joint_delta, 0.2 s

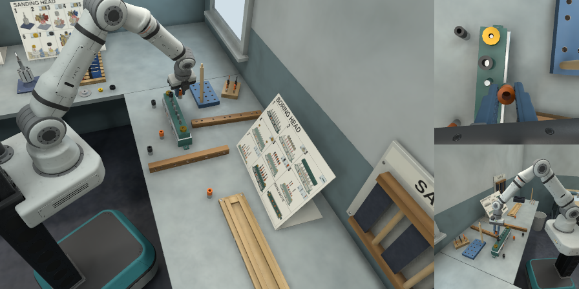R joints 6 39 101 28 40 80, 626 9 140, 9 29 -95, 95 -30 0, 20. Torso joints 552. Base. Camera -95 -858 1019, 51 45 -73, 69 -72 4

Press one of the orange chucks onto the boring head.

R486461552515468563480 B500500500
